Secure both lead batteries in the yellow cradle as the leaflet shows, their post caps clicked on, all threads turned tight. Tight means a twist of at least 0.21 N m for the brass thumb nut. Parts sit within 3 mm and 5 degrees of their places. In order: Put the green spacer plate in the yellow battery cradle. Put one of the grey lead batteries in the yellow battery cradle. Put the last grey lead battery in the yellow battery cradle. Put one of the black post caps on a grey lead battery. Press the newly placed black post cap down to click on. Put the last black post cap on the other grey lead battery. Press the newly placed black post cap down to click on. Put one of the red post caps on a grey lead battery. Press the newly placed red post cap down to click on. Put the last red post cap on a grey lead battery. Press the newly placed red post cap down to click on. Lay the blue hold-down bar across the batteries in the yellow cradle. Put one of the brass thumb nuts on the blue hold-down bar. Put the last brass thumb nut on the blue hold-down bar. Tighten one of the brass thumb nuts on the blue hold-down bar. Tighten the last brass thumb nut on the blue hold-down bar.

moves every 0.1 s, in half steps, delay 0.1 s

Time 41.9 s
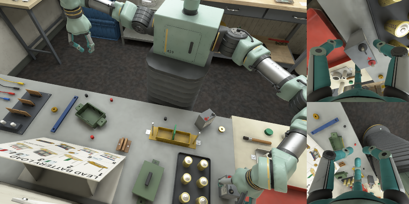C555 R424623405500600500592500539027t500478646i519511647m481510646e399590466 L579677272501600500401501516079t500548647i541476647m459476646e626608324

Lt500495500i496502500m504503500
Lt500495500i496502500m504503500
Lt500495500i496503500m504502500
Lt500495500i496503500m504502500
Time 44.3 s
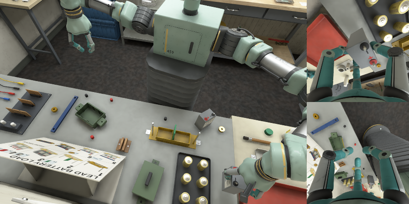C555 R424623405500600500592500539027t500478646i519511647m481510646e399590466 L575654277501600499405501531041t500541647i516485643m483485643e626595326

L438442582501570502500
L435452587500576500500
L433460589500576500500
L433462589500578500500
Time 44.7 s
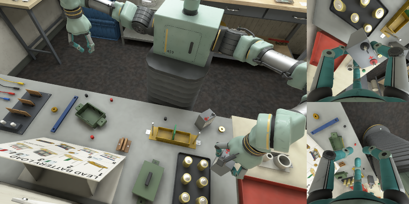C555 R424623405500600500592500539027t500478646i519511647m481510646e399590466 L565646289500600499424500565041t500542647i516485643m483485643e625590327

L433460589503576500500e464480491
L433460589503576500500e457480489
L433462589503576500500e453476490
L435466587501576502500e447470492
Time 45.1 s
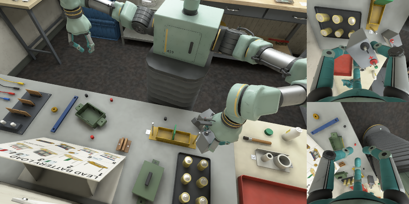C555 R423623405500600500592500539027t500478646i519511647m481510646e399590466 L552639306500600499465501594041t500542647i516485643m483485643e619585326

L438482585501574502500t500462485i499524493m500524494e446478490
L444510577501566502500e445496486
L462556552503544500500
L483594524503522500500
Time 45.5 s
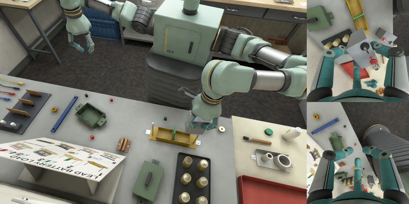C555 R423623405500600500592500539027t500478646i519511647m481510646e399590466 L540637321500600499512501599041t500542647i516485643m483485643e610581324

L499614506
L506612501
L504590502
L503562503
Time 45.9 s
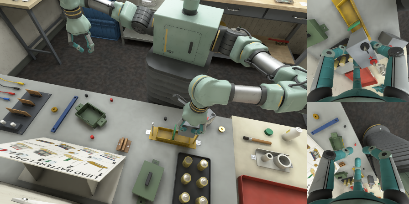C555 R423623405500600500592500539027t500478646i519511647m481510646e399590466 L537657324500600500522500598041t500542647i516485643m483485644e607593320

L501530504
hold
hold
hold
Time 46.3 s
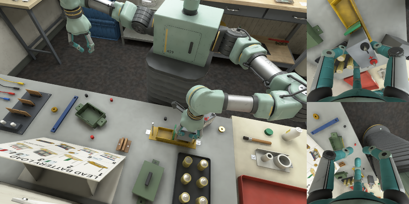C555 R423623405500600500592500539027t500478646i519511647m481510646e399590466 L537666324500600500522500598041t500542647i516485643m483485644e607598318

hold
Li500524493
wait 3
L498498504
L494502505500498500500
L493508504
L494512502
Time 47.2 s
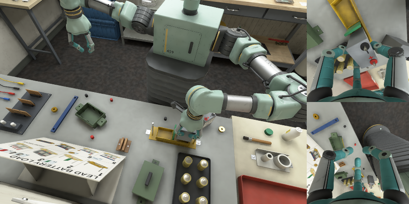C555 R423623405500600500592500539027t500478646i519511647m481510646e399590466 L536667324500600500521500598041t500542647i516485643m483485644e605599318

L498518504t500462484i501524494
L501522504
L503522503
L503520500
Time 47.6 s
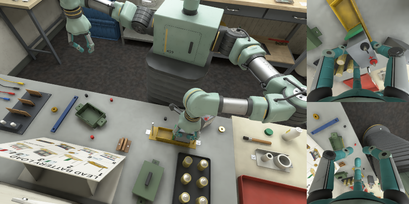C555 R423623405500600500592500539027t500478646i519511647m481510646e399590466 L535671325500600500521500598041t500542647i517485643m483485644e605601318

L503516500
L503512500
L503504503
L503498503
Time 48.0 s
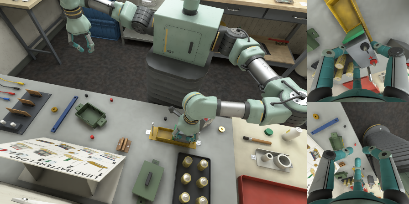C555 R423623405500600500592500539027t500478646i519511647m481510646e399590466 L535676324500600500521500598041t500542647i517486643m483485644e604604317

hold
L504496502500500500500
hold
L503500500t500470490i498516496m501516496
Lt500489498i499504499m501505499
L504498502500500500500t500501500i501500500m499500500
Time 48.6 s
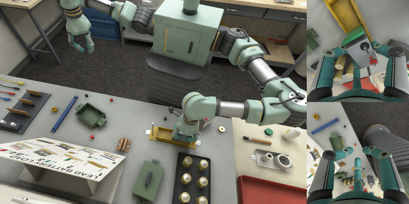C555 R423623405500600500592500539027t500478646i519511647m481510646e399590466 L535676325500600500521500598042t500542647i517485643m484485643e604604317

Lt500502500i502499500m498499500
Lt500503500i504499500m496499500
Lt500503500i504499501m495499501
Lt500511499i522491502m478491502
Lt500509499i523492502m473490502
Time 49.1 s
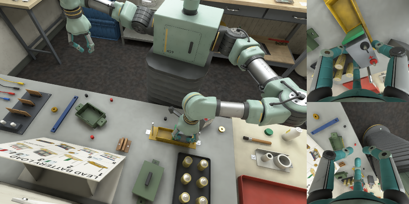C555 R423623405500600500592500539027t500478646i519511647m481510646e399590466 L535676325500600500521500598050t500547647i520483644m480483644e604604317

Lt500504500i518494502m480493502
Lt500497500m492498501
L503496500t500494500
L503478500m501501500
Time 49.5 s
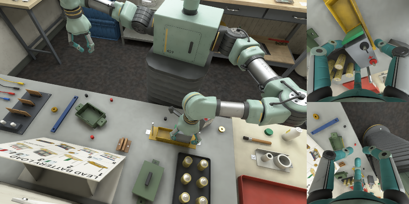C555 R423623405500600500592500539027t500478646i519511647m481510646e399590466 L535676325500600500521500598083t500552647i541476647m458475646e604604317

L503456500t500499500i503499500m498500500
L501436502t500501500
L504430502500498500500t500502500i502499500
L513424500500492500500
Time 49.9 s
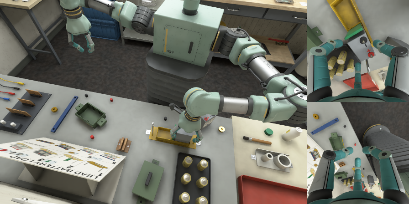C555 R423623405500600500592500539027t500478646i519511647m481510646e399590466 L535666325500600500520500598084t500550646i543475647m457475647e605598318

L526424497500482500500
L545434494500466500500
L560450492500452500500
L560466492500452500500
